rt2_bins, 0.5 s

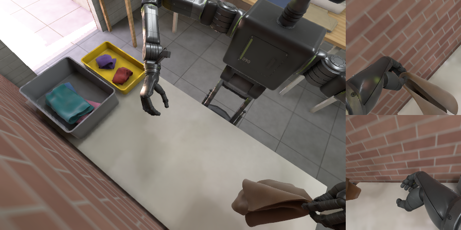R 474 -196 301, 13 78 -62, 99 -9 10, 35, tips 15 22 124, 21 72 125, 4 72 125, -13 73 122, -28 75 109. L 517 299 460, 37 -13 -92, -87 31 -39, 0, tips 15 -45 122, 23 -58 126, 3 -56 124, -12 -51 122, -27 -52 109. Base. Camera 714 -11 892, -38 -20 -90, -60 80 7

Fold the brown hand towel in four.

0 128 128 128 128 128 128 163 128 128 128 128 128 128 128 128 128 128 128 128 128 128 128 111 94 148 126 130 159 255 128 128 128 128 128 128 128 128 128 128 128 128 128 128 128 128 128 128
